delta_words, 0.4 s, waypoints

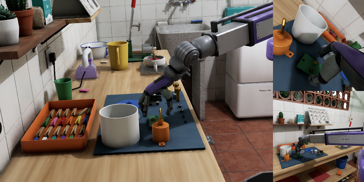R 44 461 1125, 0 100 0, -100 0 0, 67, tips 15 7 122, 24 88 123, 7 89 123, -9 32 78, -18 33 70. Base. Camera 513, -2 32 95, 100 6 0

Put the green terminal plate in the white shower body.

R down 29 away 2 open 1t500500500i500500501m500500500r500500499l500500501 B500500500
